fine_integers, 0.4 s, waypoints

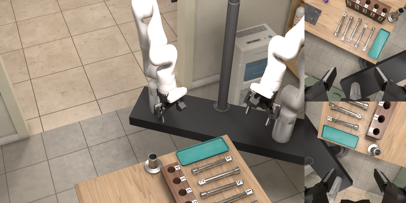R 407 -149 260, 1 9 -100, 85 -53 -3, 85. L 355 202 301, 24 -12 -96, -41 -91 1, 85. Camera 1531 211 1549, -65 -25 -72, -32 95 -4
40746,-14872,26019,-26849,-14930,-810,8529,35540,20153,30057,29786,-6419,4105,8540

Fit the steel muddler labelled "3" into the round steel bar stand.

41716,-6209,21903,-23768,-19913,-589,4529,35475,22969,30386,29809,-6293,5275,8540
